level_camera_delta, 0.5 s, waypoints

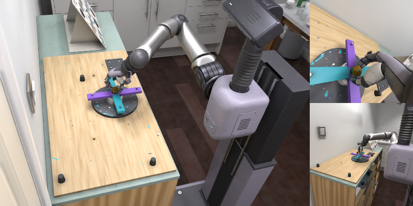R -92 811 963, 1 100 -1, -90 1 43, 34, tips 12 16 104, 20 62 105, 6 63 105, -8 35 50. Base. Camera 898, 6 67 74, 100 -9 0

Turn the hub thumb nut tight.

R500500498501365501501t500500500i500500500m500500500r500499505 B500500500
